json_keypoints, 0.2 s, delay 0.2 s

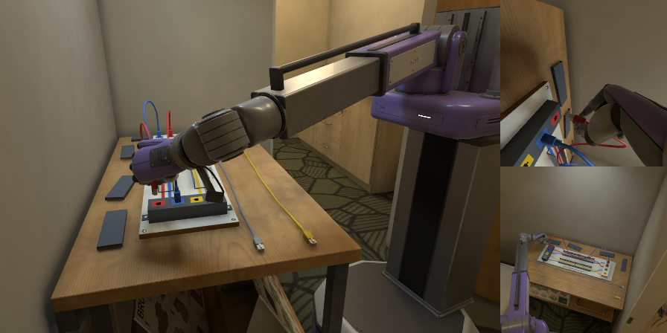R 861 84 90, -12 -80 -58, 98 -17 3, 0, tips 16 39 122, 16 61 122, 7 32 69, -8 29 64, -17 31 56. Base. Camera 941 727 349, -38 -86 -35, -91 41 0
{"arm": {"points": [876.1, 180.6, 159.6, 851.4, 86.0, 89.4, 871.1, 82.5, 89.9], "thumb": [15.5, 38.8, 121.7], "index": [16.4, 61.1, 122.1], "middle": [6.9, 32.1, 68.9], "ring": [-7.7, 28.9, 63.6], "little": [-17.2, 31.0, 56.2]}, "base": [0.0, 0.0, 0.000]}

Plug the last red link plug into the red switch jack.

{"arm": {"points": [872.4, 180.5, 125.5, 847.2, 78.0, 67.6, 866.9, 74.6, 68.4], "thumb": [18.5, 56.0, 114.6], "index": [18.2, 46.3, 118.1], "middle": [6.8, 32.1, 69.2], "ring": [-8.1, 28.4, 61.8], "little": [-16.7, 30.9, 57.2]}}
